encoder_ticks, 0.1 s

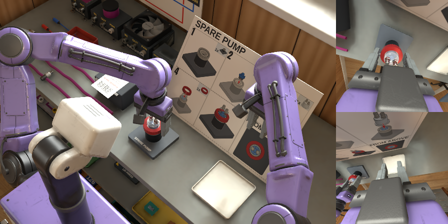R joints 133 20 68 69 -7 -125 88, 532 -110 191, 0 0 -100, 0 -100 0, 30. L joints 150 38 50 116 -21 -92 94, 411 145 74, 0 0 -100, 18 -98 0, 69. Torso joints 483. Base. Camera -89 -376 1076, 44 41 -79, 70 -72 2
3563,2280,2820,2836,1964,628,3051,30,3751,2482,2617,3366,1808,999,3122,69,483,0,0,2048

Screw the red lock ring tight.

3563,2280,2820,2835,1964,628,3051,30,3769,2471,2595,3364,1817,1014,3185,69,483,0,0,2048
